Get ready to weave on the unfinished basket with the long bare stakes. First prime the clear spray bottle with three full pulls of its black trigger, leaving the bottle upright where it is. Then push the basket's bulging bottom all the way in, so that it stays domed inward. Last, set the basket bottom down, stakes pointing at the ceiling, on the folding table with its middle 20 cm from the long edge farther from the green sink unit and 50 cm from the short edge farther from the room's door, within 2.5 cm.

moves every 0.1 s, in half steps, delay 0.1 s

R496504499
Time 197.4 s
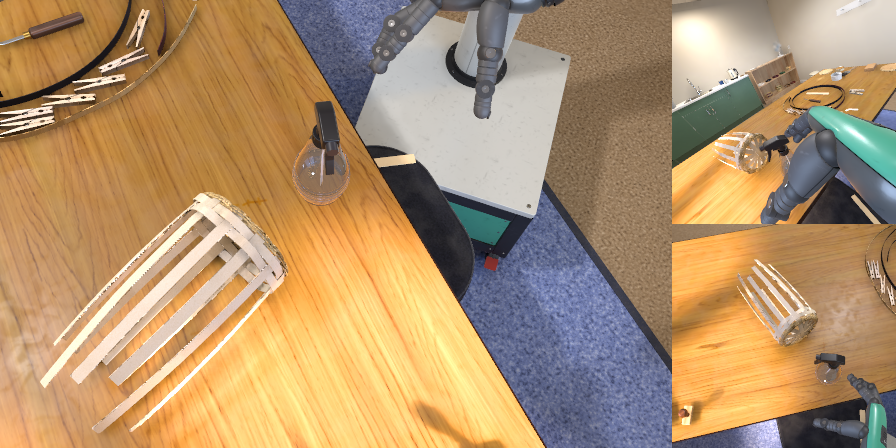C563 R546674387464563431412501548119t521486652i530630654m506630655

R493508496500506500500t500506501i500494501m500494500
R485516493498516499500t500511501i500489501m500488500
R476524491497528500500t500508501i500494500m500489500
R470530489497538500500t500505500i500496500m500495500
R463536485496546499500t500504500
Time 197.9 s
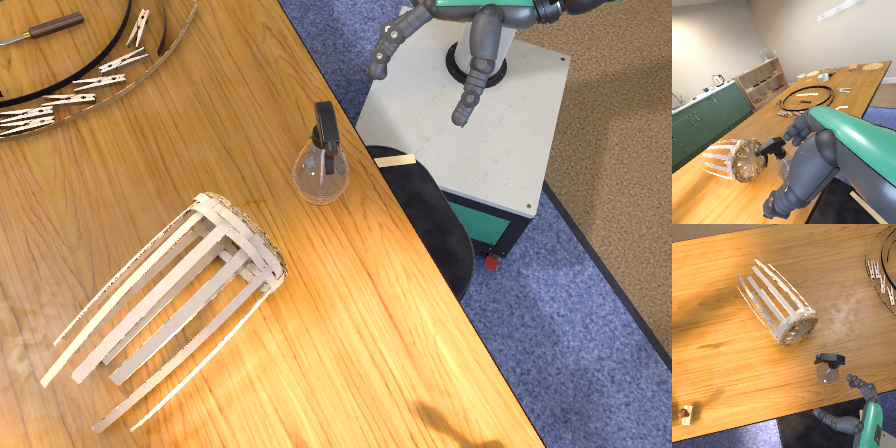C563 R541679386451562439423502564103t521497653i530620655m506619654

R459538484494550501500t500512501i500492501m500497500
R459536484494550501500t500503500i500498500m500498500
R461534484496546499500t500497500m500499500
R466532485497540497500
R472528487498534499500
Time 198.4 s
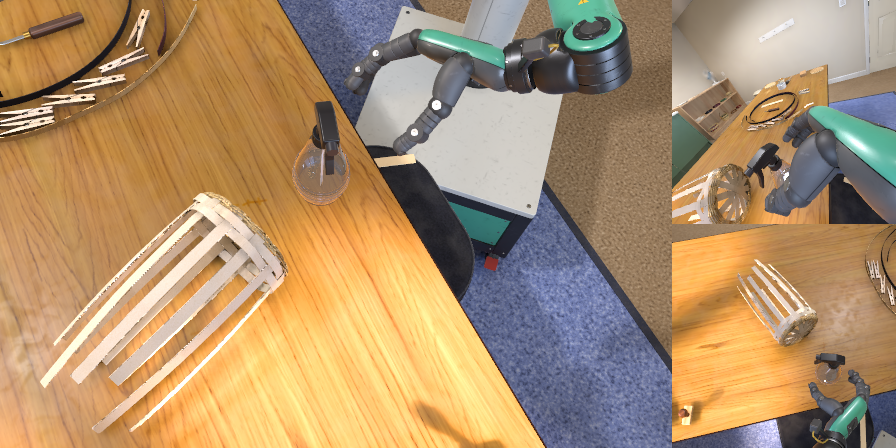C563 R530687383428558462458507591097t521499654i530617655m506617654

R476522491498528499500
R481518492498522499500
R486512491498514499500
hold
R496504499
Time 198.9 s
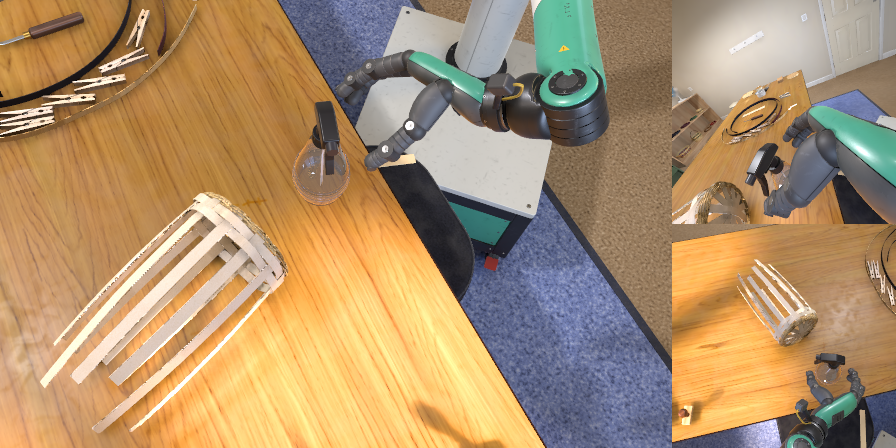C563 R526691382422558475475508596098t521498653i530617655m506617654

hold
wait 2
R497504497
R495506496
R495508496
hold
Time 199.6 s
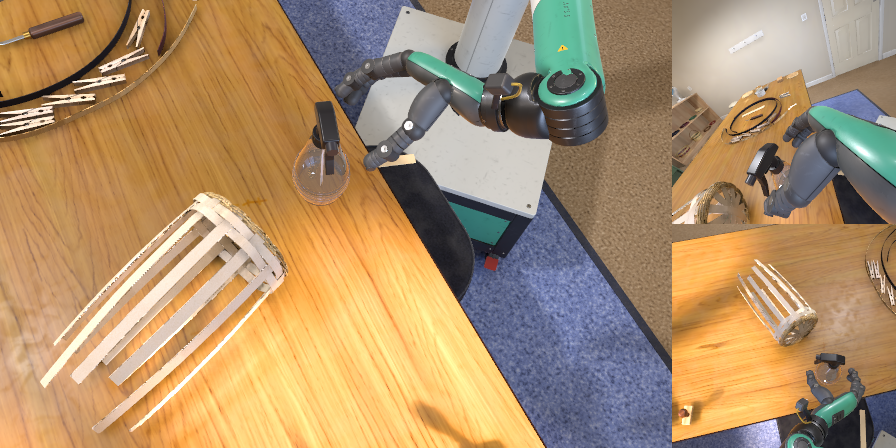C563 R525691382423558475475508596098t521498653i530617655m506617654

R497504497
hold
R497504497
R485512496503504500500
R469524493507508501500
R461532491510510500500
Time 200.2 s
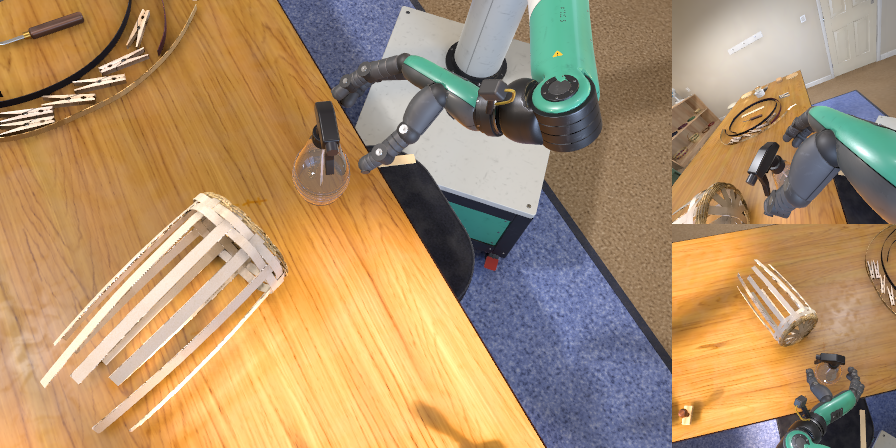C563 R522694381422558479478506597098t521498653i530617655m506617654

R459532490508512499500
R465528489507510501500
R474522491504506501500
R484514497
R494508498
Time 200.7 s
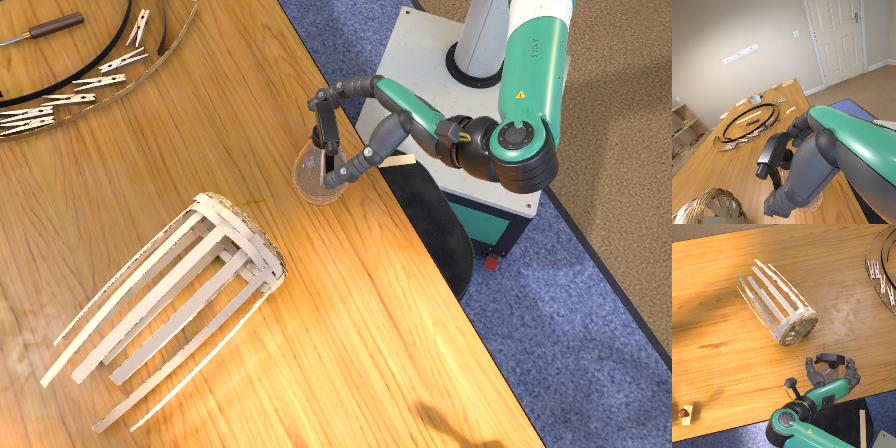C563 R514699380420559488485500599098t521498653i530617655m506617654

R498504499501500498500
hold
Rm500499500
Rt500506500i500494500m500493500
Rt500511500i500489500m500488500
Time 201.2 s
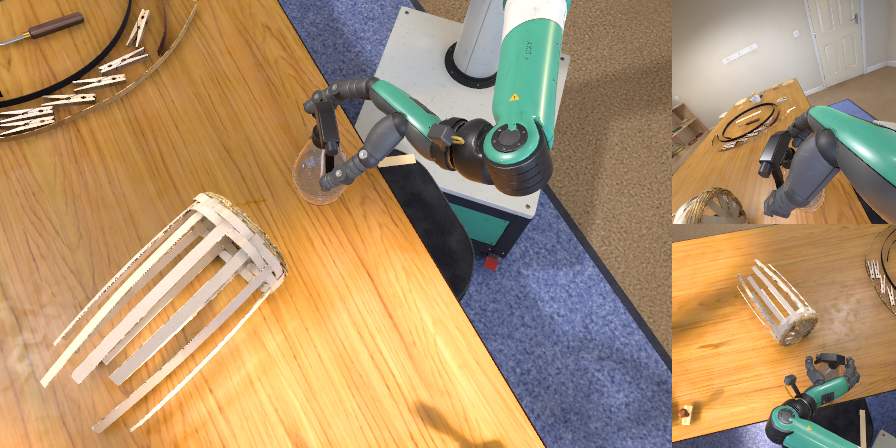C563 R513700380420559488485500599095t521500654i530615655m506615654

Rt500510500i500489500m500488500
Rt500510500i500489500m500488500
Rt500497500i500489500m500488500
Ri500501500m500488500
Rt499500500i500500499
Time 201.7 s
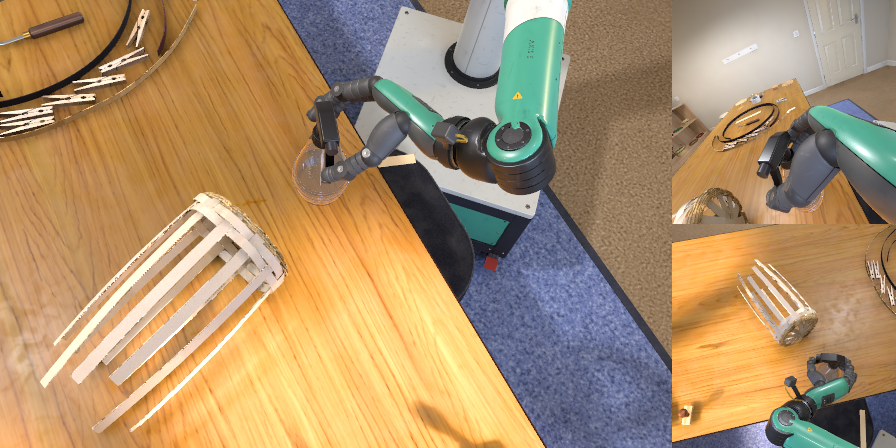C563 R514699380420559488485500599073t522505654i530600655m506595655

Rt500513500i500495499m500501499
Rt501524499i500487499m500500499
Rt501527498i500486499m500496498
R498504499t501521498m500494498
Rt502522497i500484498m500487498
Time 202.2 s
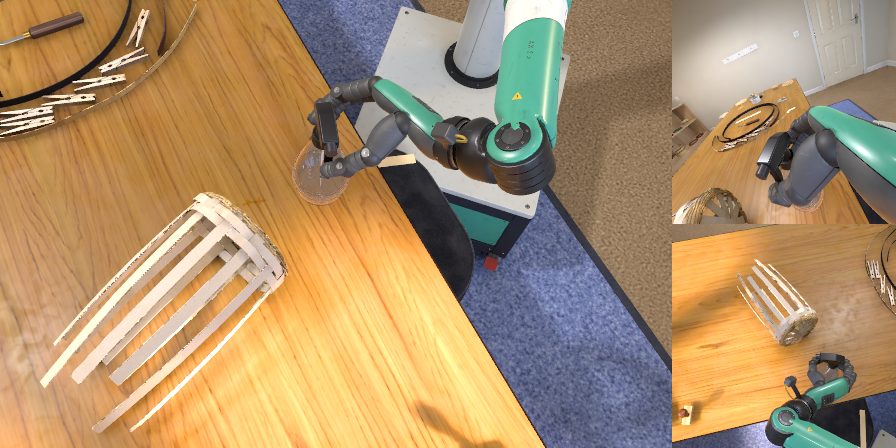C563 R514699380420559488485500599056t521517653i530593654m506594654

Rt502521497i500484498m500486498
Rt503522496m500487498
Rt503524497
Rt503525496i500490499m500490498
hold
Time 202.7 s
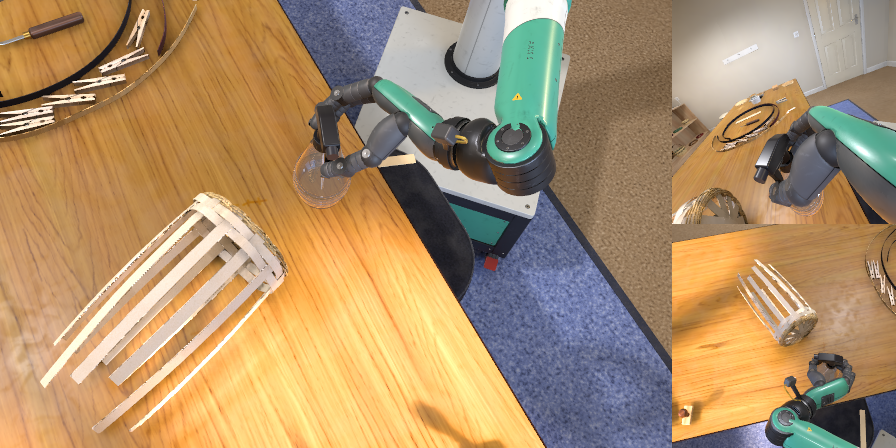C563 R514699380420559488485500599053t521516653i530588654m506590654

hold
Rt503523497i500491498m500491498
Rt501510499i500496499m500496499
Rt500499500i500501500m500501500
Rt500499500
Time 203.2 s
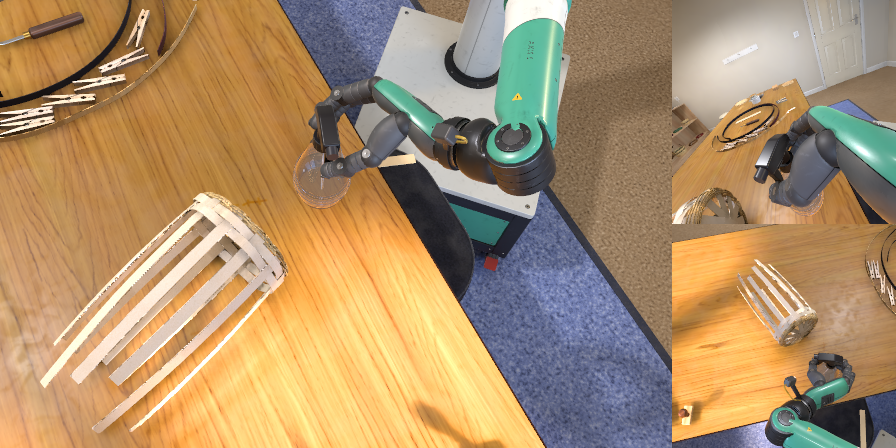C563 R514699380420559488485500599057t521513653i530589654m506591655

Rt500501500i500501500m500502500
Rt499503500i500501500m500502500
Rt499502500i500502500m500503500
Rt498499500i500512501m500513500
Rt498494500i500519500m500520499
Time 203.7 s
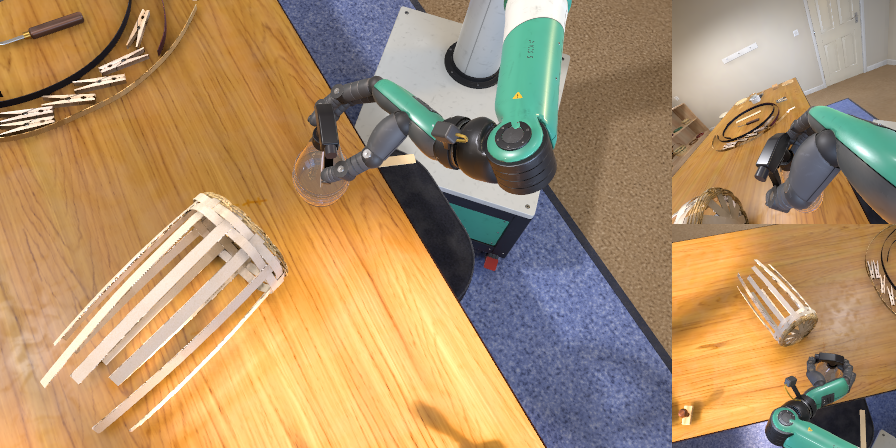C563 R514699380420559488485501599071t523506653i530598655m506598655

Ri500519499m500515499
Rt499495500i500507500m500505500
Rt500501500i500499500
Rt500504500
Rt501505500i500498500
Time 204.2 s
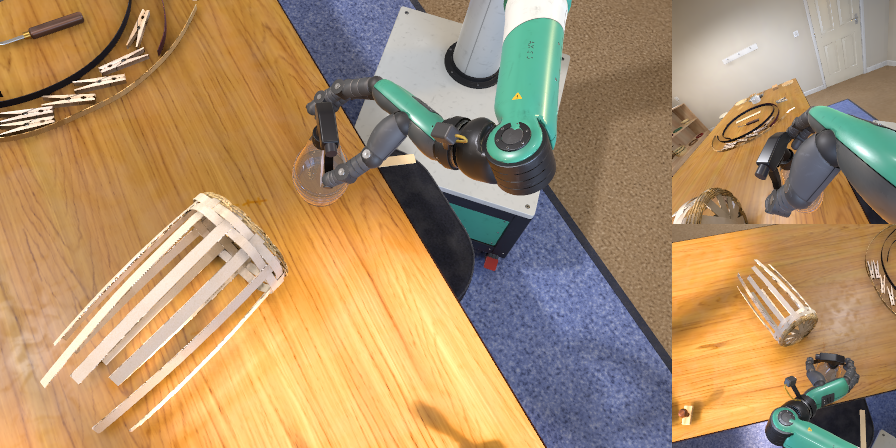C563 R514699380420559488485500599088t521503653i530611654m506611655

hold
hold
Rt501500500i500498500m500499500
Rt500499500i500493500m500493500
Rt499500500i500487500m500488500
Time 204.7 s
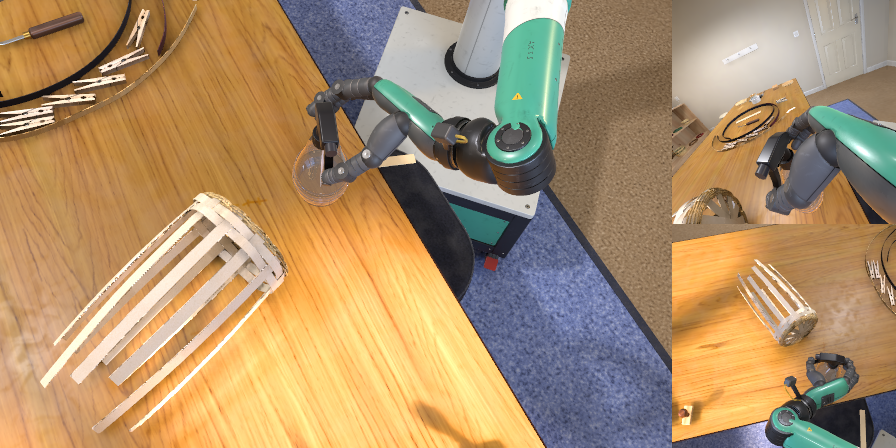C563 R514699380420559488485500599083t522504653i530608654m506608655

Rt499500500i500487500m500488500
Ri500488500m500488500
Rm500488500
Rt501508501i500499500m500500499
Rt501519500i500497499m500501499
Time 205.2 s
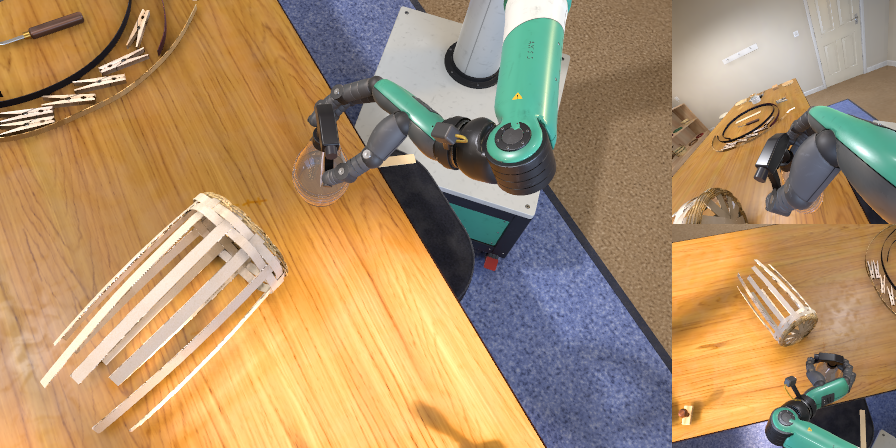C563 R514699380420559488485500599070t521503653i530593654m506593655

Rt502528499i500491498m500498498
Rt501524499i500488498m500495499
Rt501523497i500483497m500489498
Rt501521497i500483498m500487498
Rt502521497i500484498m500487498
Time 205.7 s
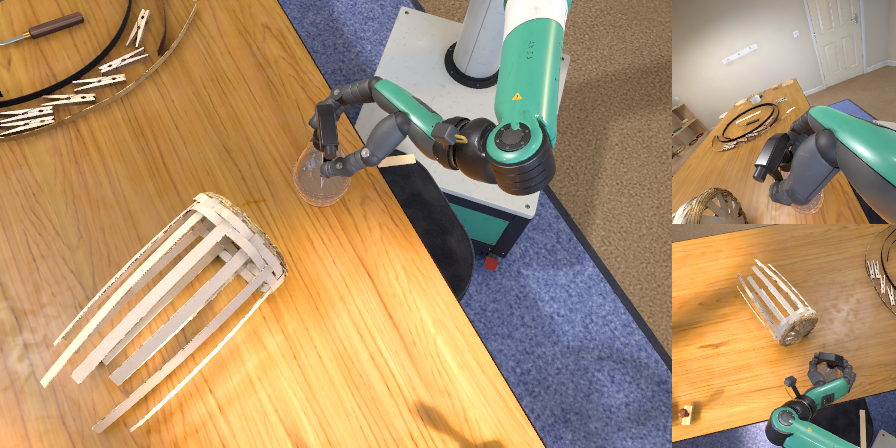C563 R514700380420559488485500599052t520516653i530587653m506591654

Rt502523497
Rm500490498
Rt502523497i500489498m500492498
Rt501510499i500495499m500496499
Rt500499500i500501500m500501500
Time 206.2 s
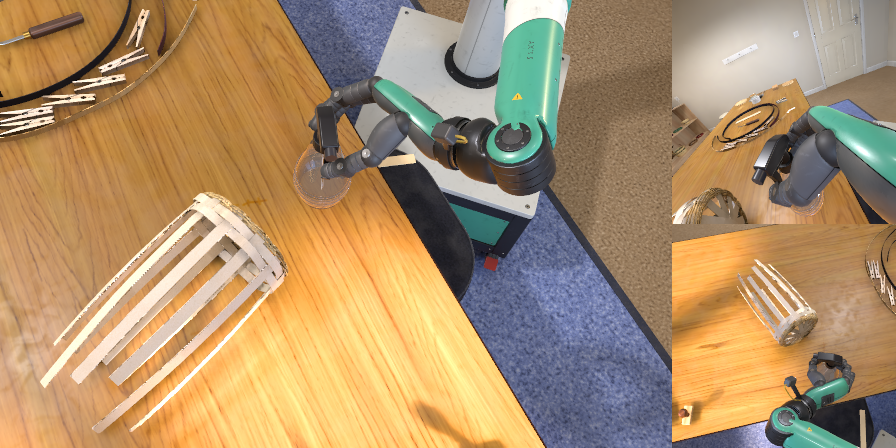C563 R514699380420559488485500599053t520514654i530586654m506589654

hold
Rt500501500i500501500m500502500
Rt499503500i500500499m500502500
Rt499502500i500502500m500503500
Rt499499500i500514501m500513500
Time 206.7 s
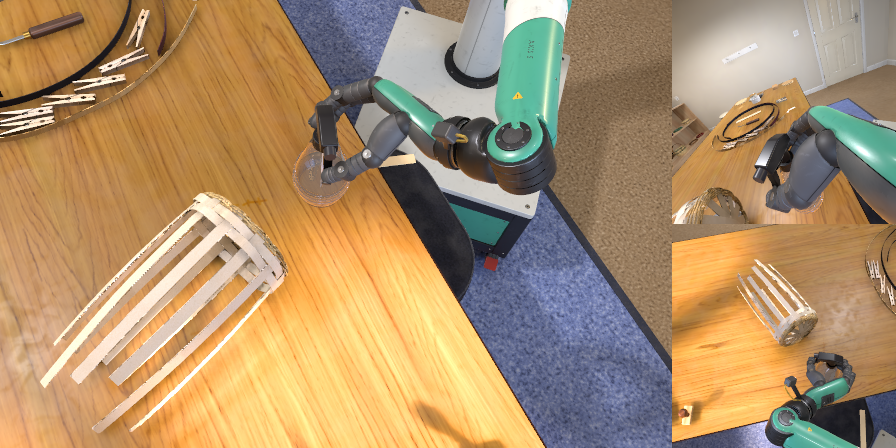C563 R514699380420559488485501599066t522506653i529591654m506593655

Rt498494500i500523500m500521499
Rt498494500i501522499m500516500
Ri500508500m500506500
Rt500501500i500498500
Rt501504500
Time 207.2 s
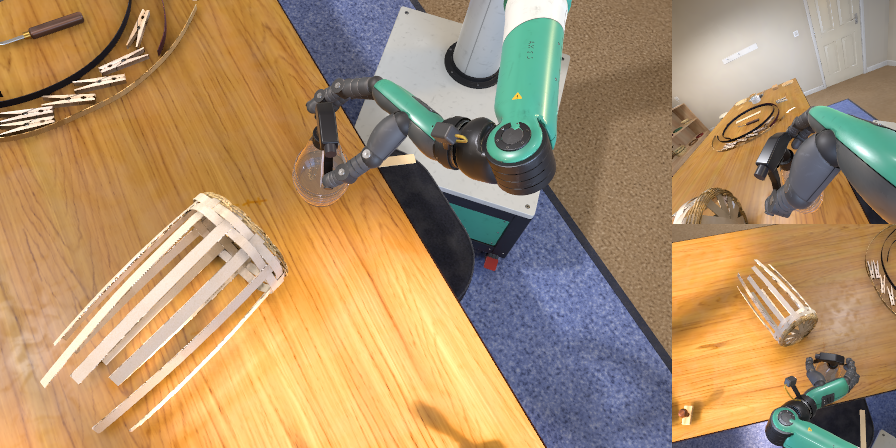C563 R514699380420559488485500599092t520500653i530613655m506612655

Rt501506500m500499500
hold
hold
hold
hold
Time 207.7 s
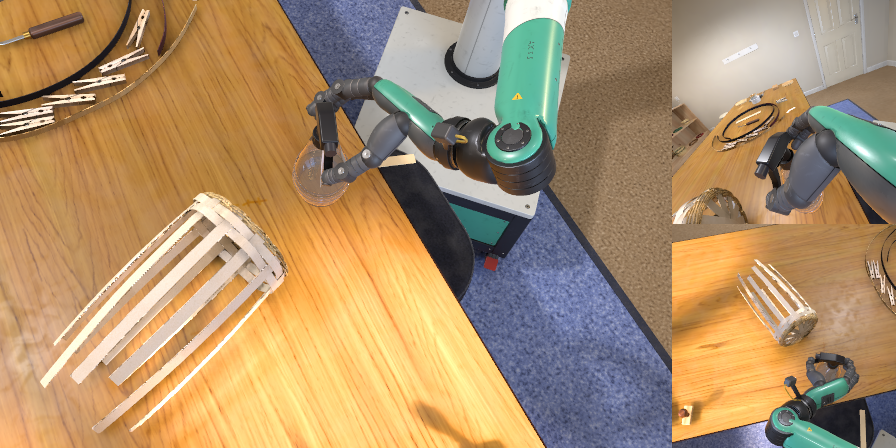C563 R514699380420559488485500599086t521505653i530611654m506611655

Rt499500500i500495500m500496500
Rt500499500i500489500m500491500
Rt500499500i500487500m500488500
Rt500501500i500487500m500488500
Rt500501500i500488500m500488500
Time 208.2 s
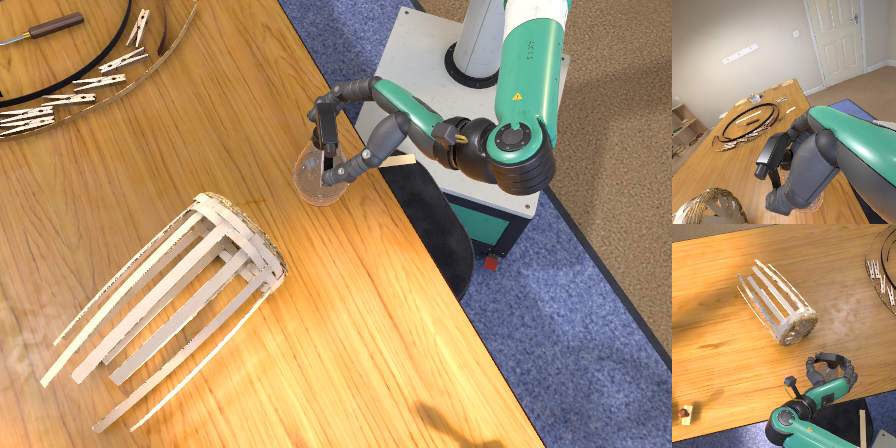C563 R514699380420559488485500599073t521504653i530597654m506598655

Ri500498500
Rt501512501i500498500m500501500
Rt501523500i500494499m500500499
Rt501527499i500488498m500497498
Rt501522499m500494498
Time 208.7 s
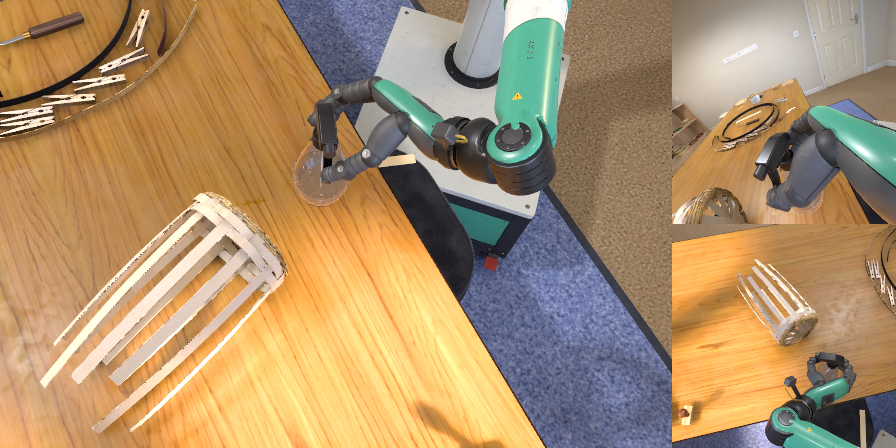C563 R514699380420559488485500599059t521513654i530591654m506594654

Rt501522497i500483497m500488498
Rt502521497i500483497m500487498
Rt503522496i500484497m500488498
Rt503524497
Ri500488498m500491498
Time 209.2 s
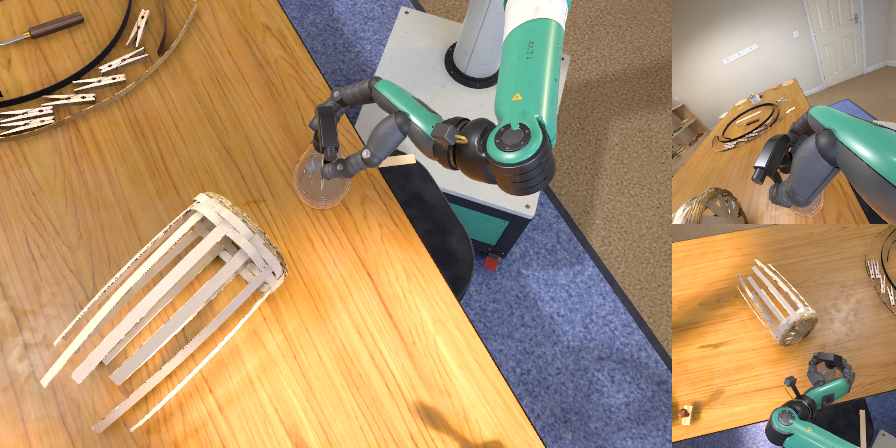C563 R514700380420559488485500599052t520514653i530585653m506588654

hold
hold
hold
R498502499
hold
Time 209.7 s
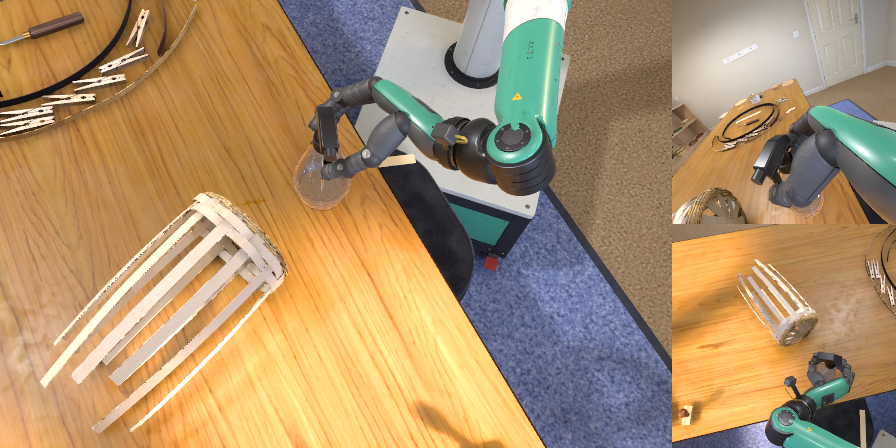C563 R514700380420559488485500599052t520514653i530585654m506588654

hold
Rt502517499i500492499m500495499
Rt501504500i500498500m500499500
Rt500499500i500501500m500501500
Rt500499500i500501500m500502500
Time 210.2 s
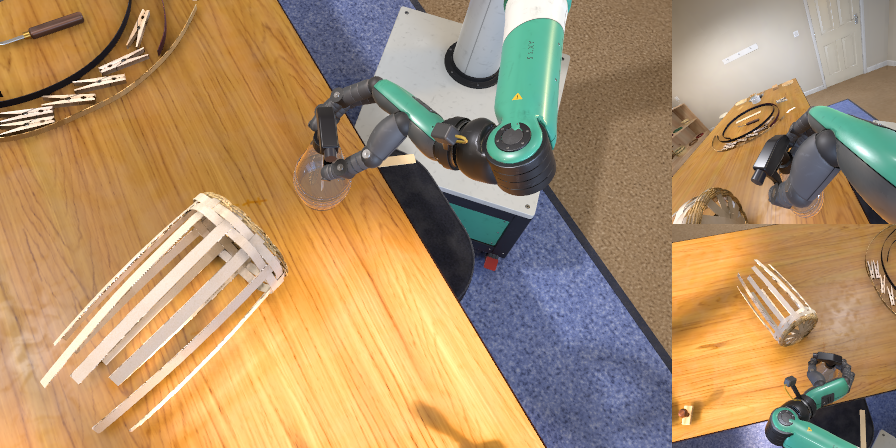C563 R514699380420559488485500599060t521508653i530587654m506589655

Rt500502500i500501500m500502500
Rt499503500m500502500
Rt499502500i500508500m500509500
Rt499498500i500518500m500517500
Rt499493500i500526499m500520500
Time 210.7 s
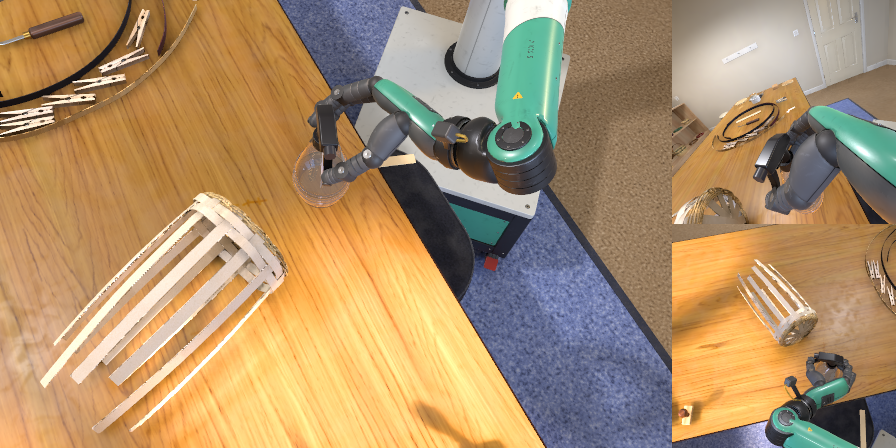C563 R514699380420559488485500599075t522505653i530599655m506601655

Rt499488500i500525498m500517500
Rt500492500i500511500
Rt500499500i500500501
R504498501t501503500i500496501
R520486504496494499500t501504500
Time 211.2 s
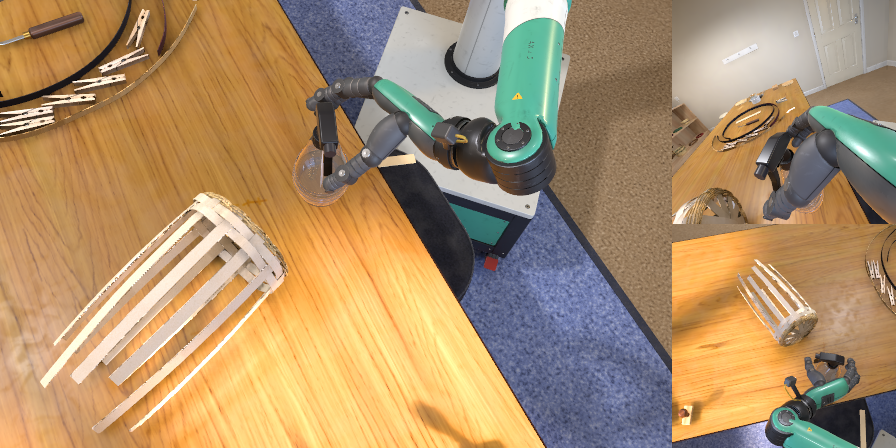C563 R515699380420559488485500599101t521496653i530618655m506617655

R538474508488488498500
R549466509481486495500
R548464508475488490500
R533474504467494483500
R515480497462500477500
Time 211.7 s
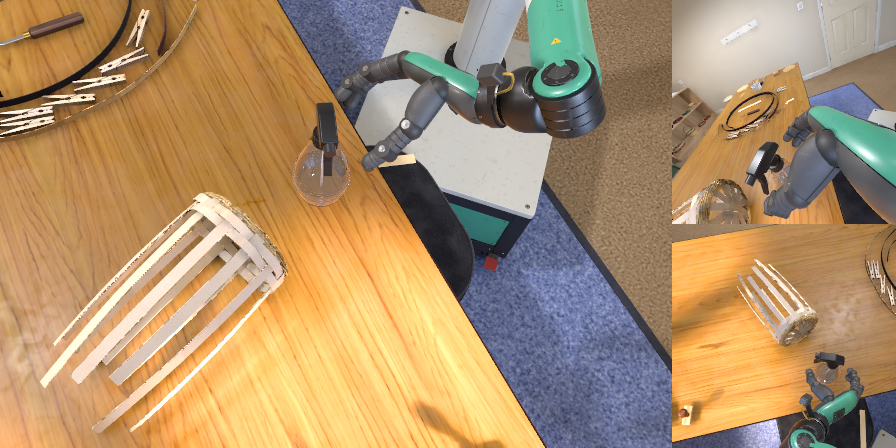C563 R527690381427561467476522595099t522498653i530617655m506617655

R509478492459502474500
R509472489459502471500
R507464485459500471500
R504456480460498473500
R498448477460498473500
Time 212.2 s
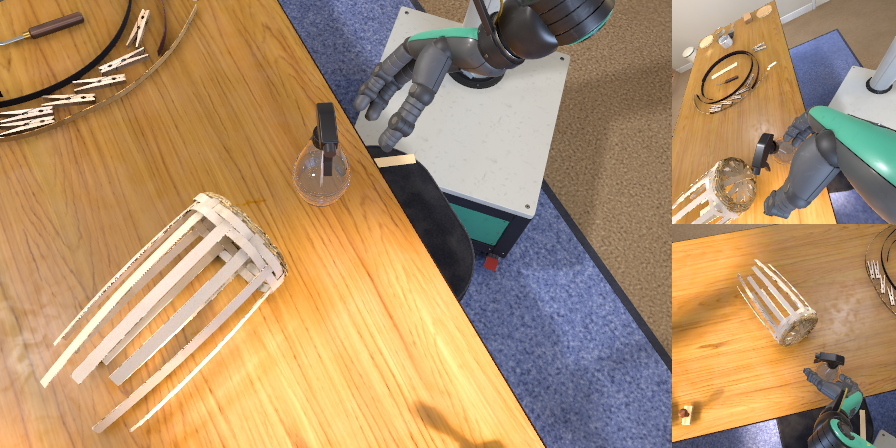C563 R530680377443560444488562578099t522499653i530617655m506617655

R487440471460496473500
R470434465460494473500
R448438460465494474500
R425452456473494476500
R408472458483492476500
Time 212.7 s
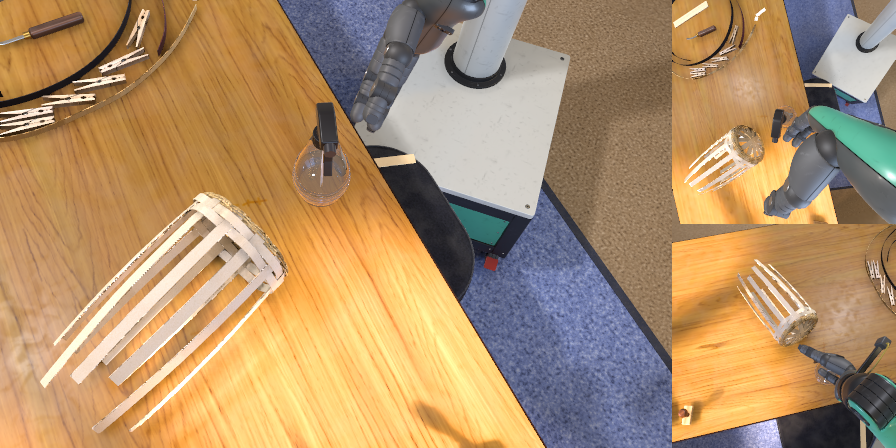C563 R521663366460550423505585552099t522499653i530617655m506617655

R399496466492494475500
R395520473498496475500
R400544480501496470500
R412564487505496465500
R431580495506496461500
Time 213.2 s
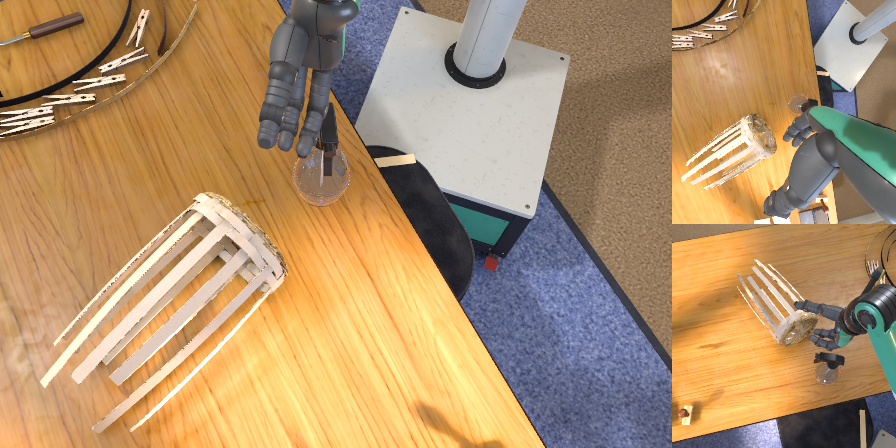C563 R495669359479556420526582551099t522498653i530617655m506617655

R453586503505498460500
R476580507502500463500
R492568506503502468500
R501556506503502474500
R502540504501500483500
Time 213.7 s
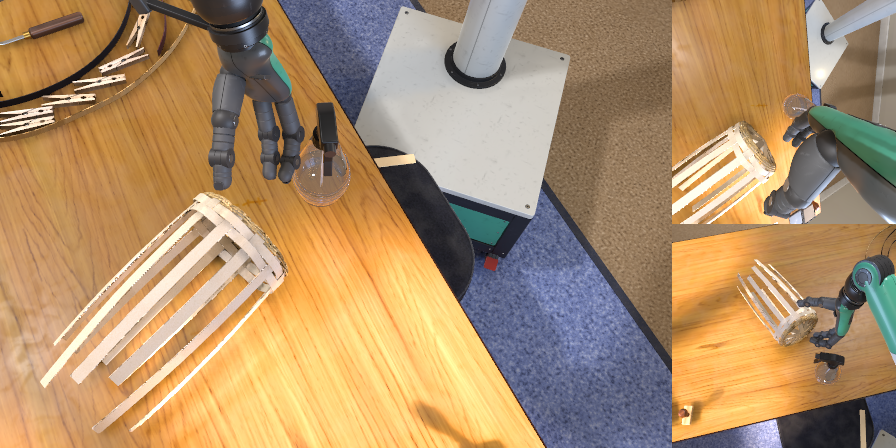C563 R490688360499562421551568552099t522498653i530617655m506617655

R502522501501500493500
hold
R500506500501500498500
hold
hold
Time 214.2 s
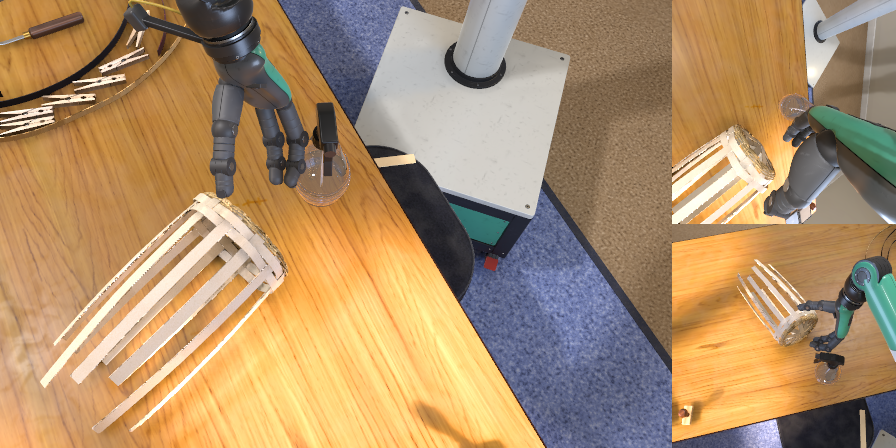C563 R491690360501562421554566553099t522498653i530617655m506617655

hold
R496520486t500501500i500499500m499499500
R493538474t500507500i500494500m499494500
R489544473t500512500i500488500m500488500
R485540477499500502500t500503500i500498500m500499500
R486538483t500512500i500493500m500497499
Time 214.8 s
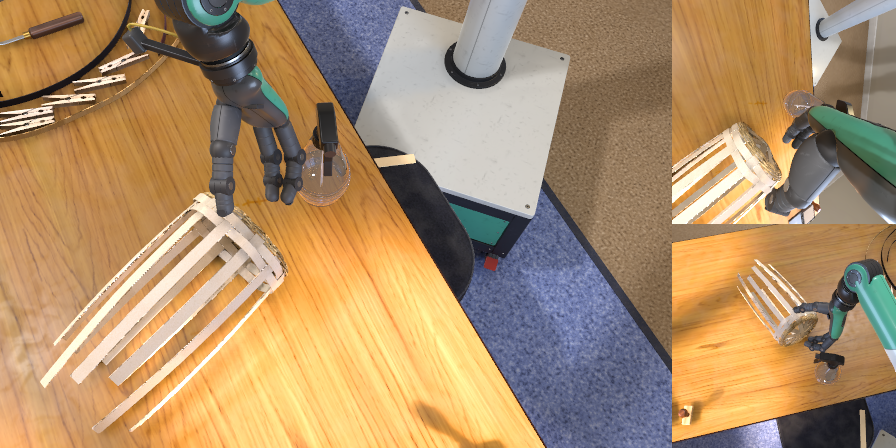C563 R489697355501562421554566553082t522507653i530608655m506609655

R489534491t499503500i500497500m500496500
R494528495t500506500i500495500m500496500
R497524497t501508500i500496500m500496500
R500520500t502505500i500499500m500499500
hold
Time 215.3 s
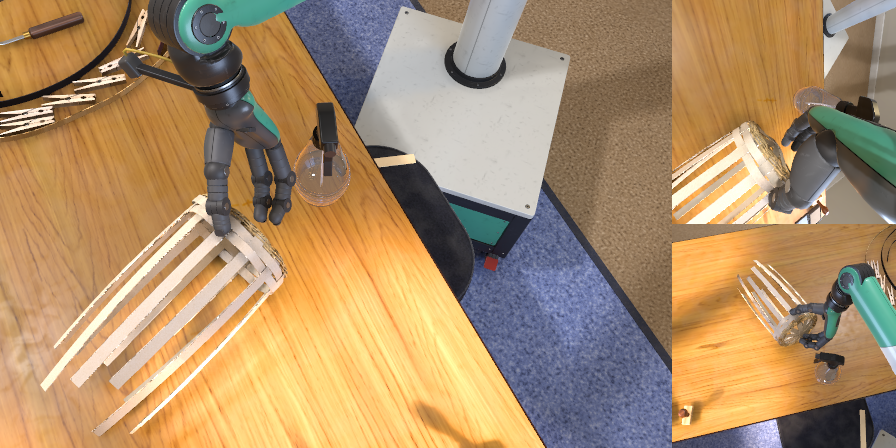C563 R487703353501561420553567552077t517508653i530603655m506606654

Rm500501500
hold
hold
R500516500
R500520500
R502522501t505509501
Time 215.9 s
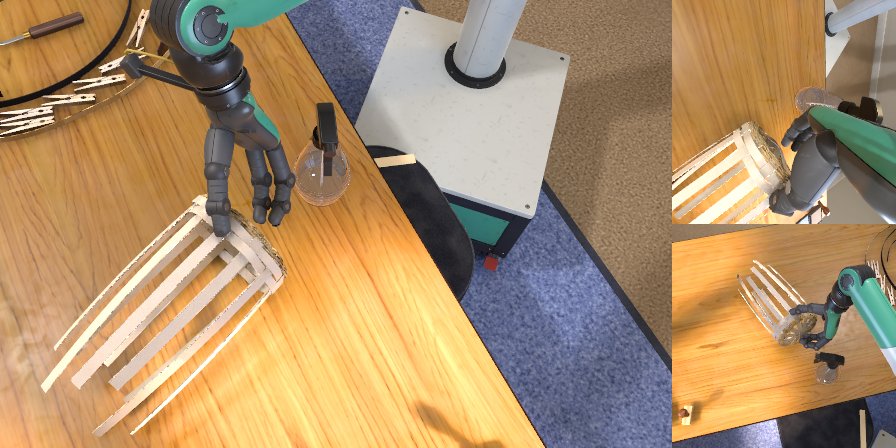C563 R487704353500560420553568551081t516504652i530604655m506606654

R502522501503500500500
R502522501499500502500
R500524500497500503500
R500526500496500505500t506512501
R501526498495500506500t506514501i500499500m500499500
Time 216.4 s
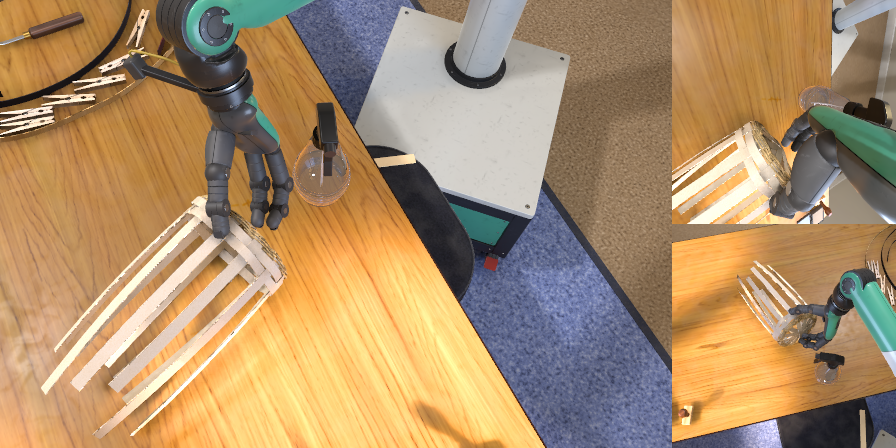C563 R487705352498557418550572548083t515502652i530604655m506606654

R501526498493500505500t507515501
R498526499492500506500t507516501i500498500
R498524499491500508500t507517501i500497500m500499500
R498524496491500508500t506518501i501496500
R497522495491500508500t506519501m500499500
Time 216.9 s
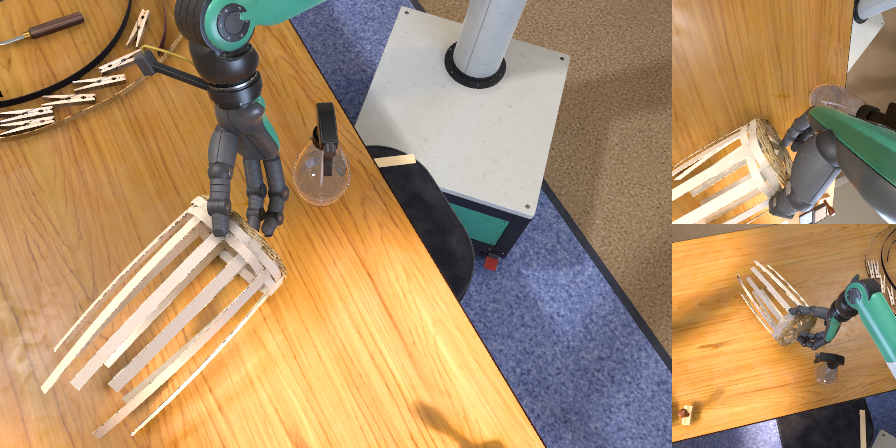C563 R486706352494547412543581541083t516502652i529604655m506605654

R498522496494500508500t506520501i501495500m500499500
R500520497495500506500
R501520498497502503500t506521500i500497500m500498499
Rt505522500i500495500
Rt505523500
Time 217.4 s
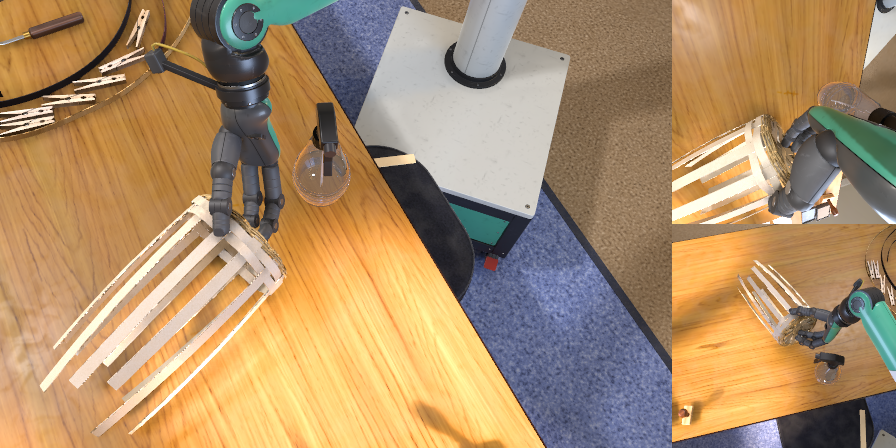C563 R485707351490541409538586535080t517502652i529602654m506603654

Rt505523500
Rt505521500i501495500
R498504499t504516501i501497500
R502500501504500495500t501505500i500499500
R505498507508500491500t500498500i499500500m500501500
R511486512513500487500t499496500i499502500m500502500
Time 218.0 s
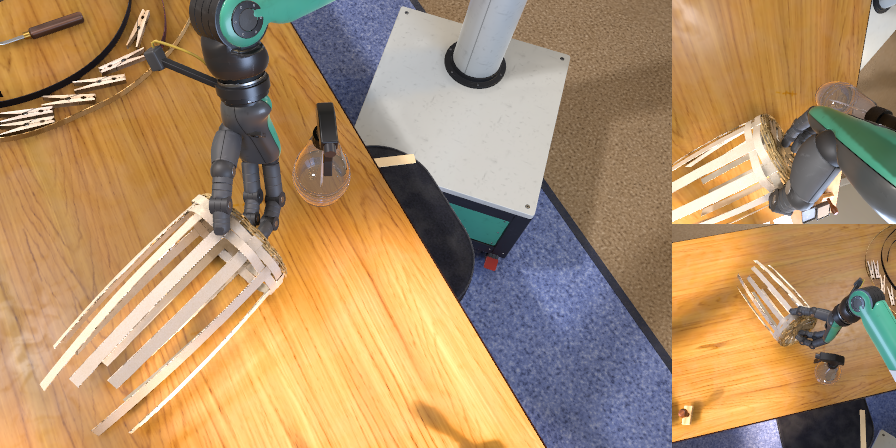C563 R486706352491544411540584537078t517504652i529602654m506603654

R513470516517500486500t500495500i500503500m500503500
R513464513514498486500t501495500i501509500m500508500
R510466510513498487500t503496500i501510500m500510500
R508472509512498489500t503500501i501508500m500508501
R506480508509500492500t503502501
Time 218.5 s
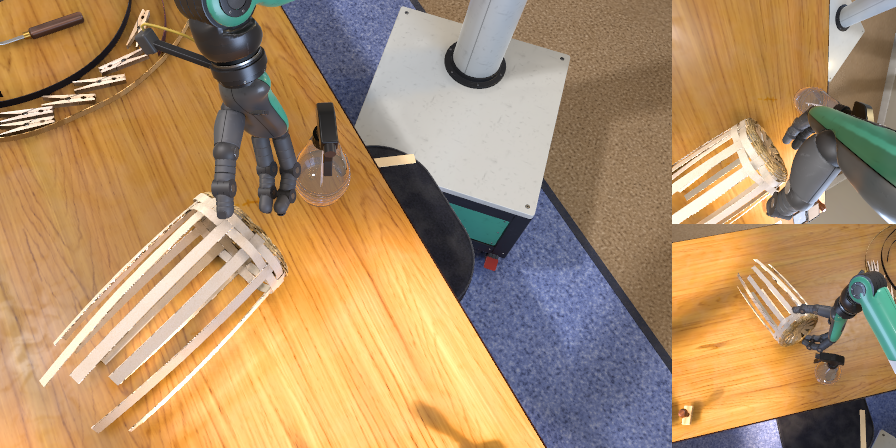C563 R490697356497556417549573548095t519498653i529614655m506614654

R502490504505500494500
Rt501502500
hold
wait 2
Rt500498500i499502500m500493499
Rt501494500i497507500m500468489
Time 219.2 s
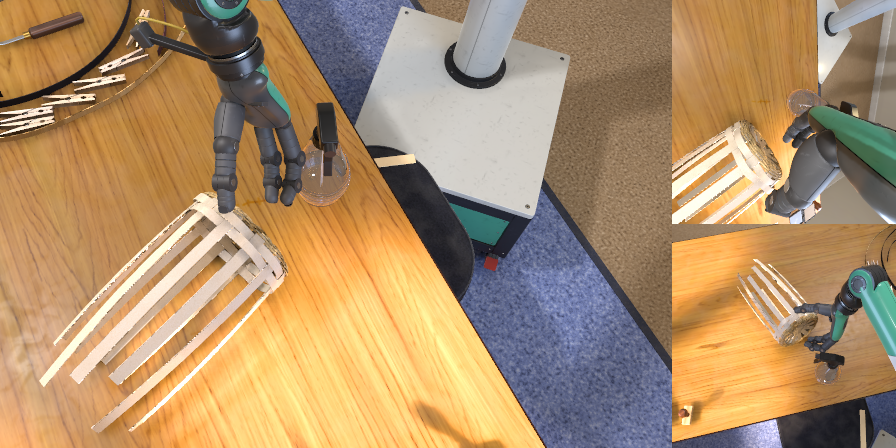C563 R490695357499558418551570549093t521501653i530615655m506615655

Rt501489500i494511500m501450468
Rt501488499i494508499m502453452
Rt500492498i495507498m504474454
Rt500496499
hold
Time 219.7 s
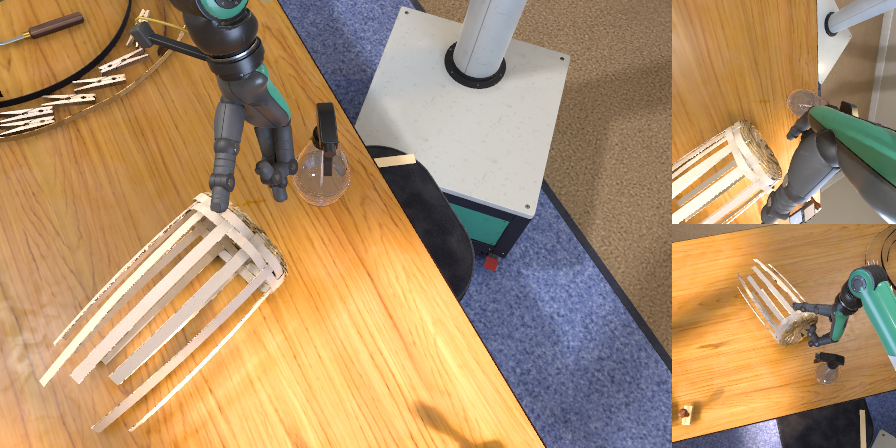C563 R490695357499558418551570549084t522488652i522628653m508555599

Rm500500497
hold
hold
Rm500500499
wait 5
R494494498504492508500t500501501i500495502
R491480495509482518500t500506502i500487502
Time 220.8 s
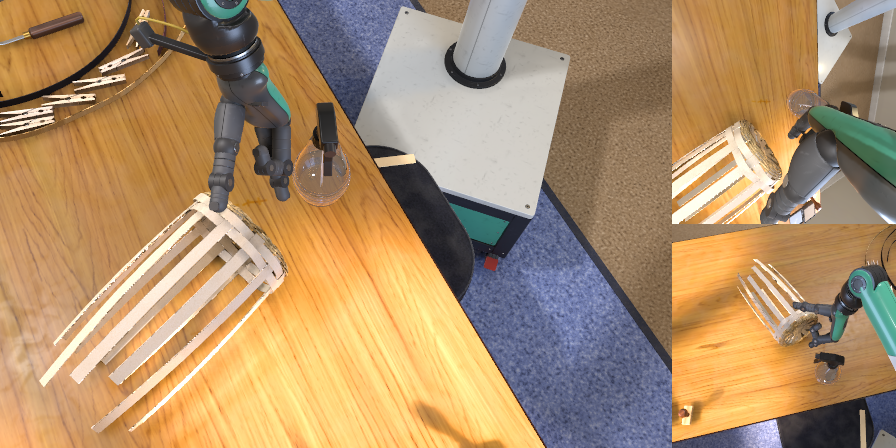C563 R490695357499558419550571550086t522486652i521629653m509554593

R486470491515474525500t500512502i500483502
R481464492519468531500t500514501i500488500
R478466489520464535500i500490500
R476470485522462539500i500490500
R476478483524460540500t500504499i500489500
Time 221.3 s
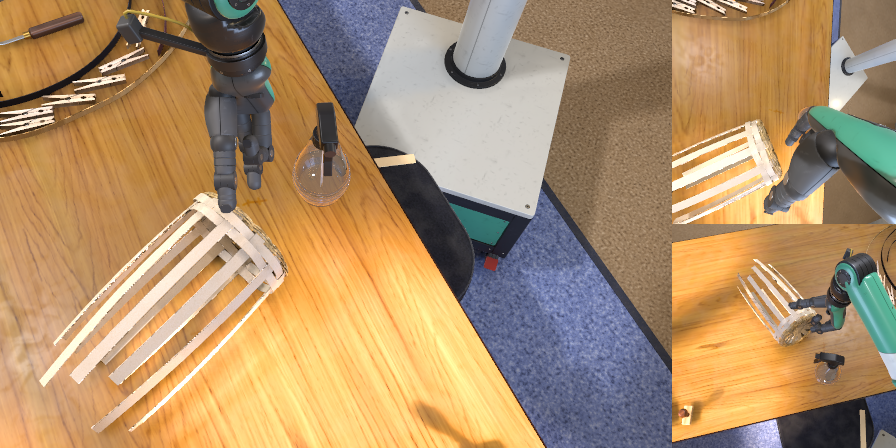C563 R486686355504570429512570570059t522502654i521608655m509554593

R474482481524460540500t500510500i500491500
R472490480524460540500t500511500i500496500
R471496479522460539500t500510500i500498500
R472506480521462538500t500498500i500498500
R474510481518466535500t500504500i501491499m500500499
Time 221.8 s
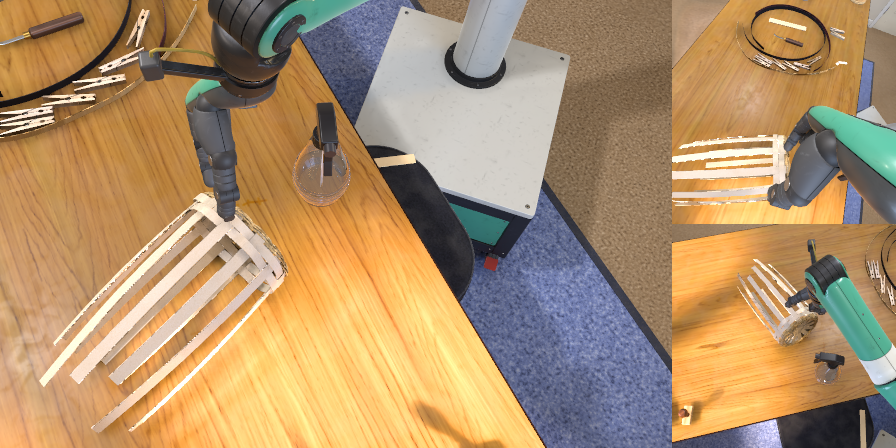C563 R479683351500584446459549577042t522514654i521598655m509554593

R478516482516472531500t500501500i500500499m499500500
R480518484514476527500t500504500i500503500m500500501
R485516487511480522500i500503500m500500501
R488514490506486515500t500504499i500501500
R492510494504492508500
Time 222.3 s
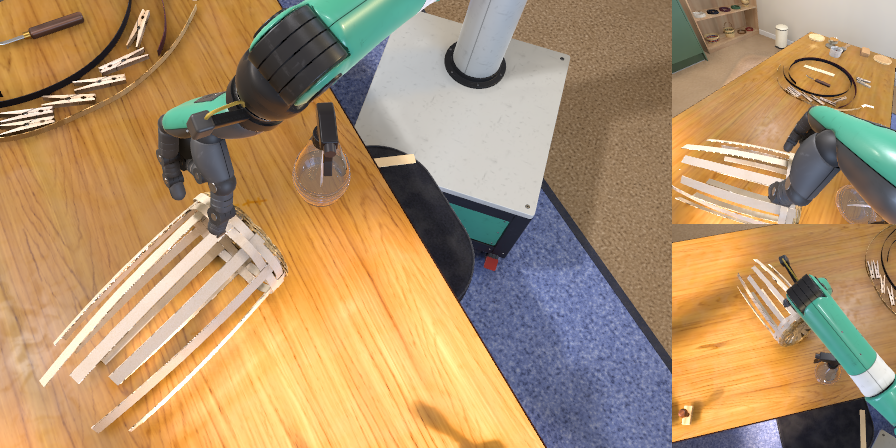C563 R474686347490590457432526569039t522516654i522596654m508554593

Rt500502500
hold
hold
hold
R501520496497500500500
R502536494496500502500
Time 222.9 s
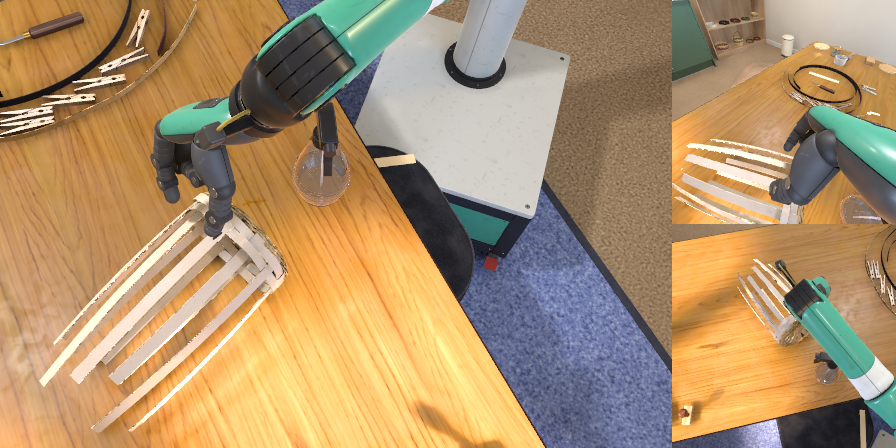C563 R473687347489590457430523567037t522519653i522597654m508554593

R504542495497498503500
R505540497497498503500
R505536497
R507532498
R507528501
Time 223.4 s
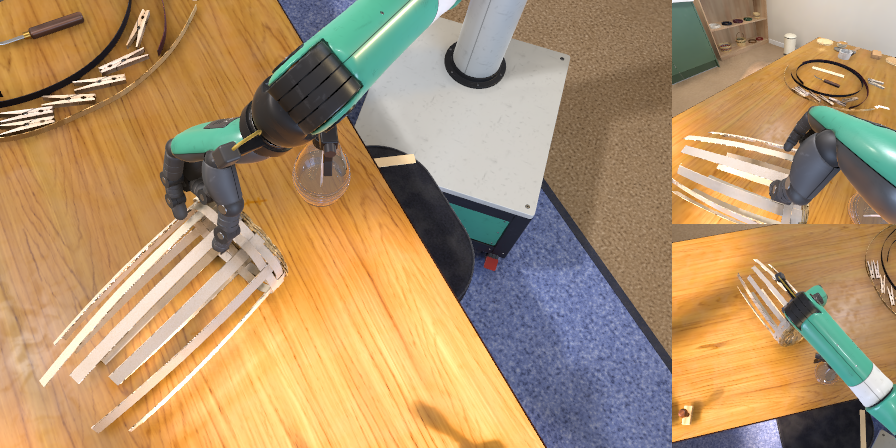C563 R475696346487588455429523566037t522519653i522597654m508554593

R504522501
R501512498
R498506499
hold
hold
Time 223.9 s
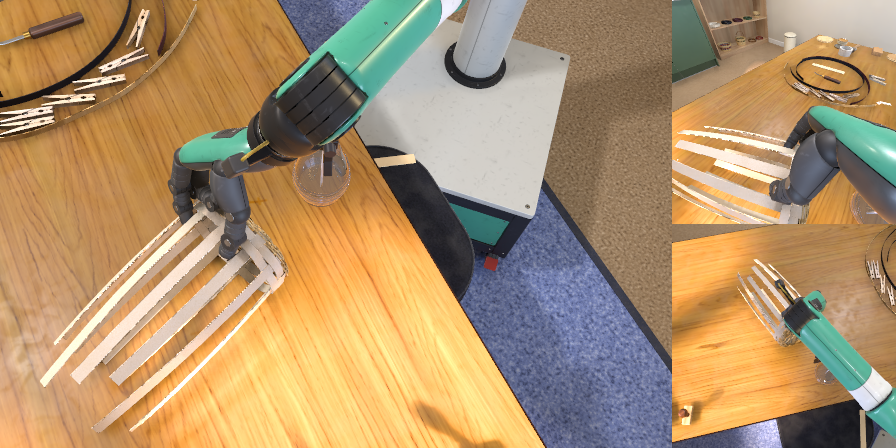C563 R476700346487588455429523566037t522519653i522597654m508554593

Rt500503500i500498500
Rt500505500i500496501
hold
Rt500504500i500495500
Rt500501499i500497499
Rt500505499i501494499m500500498
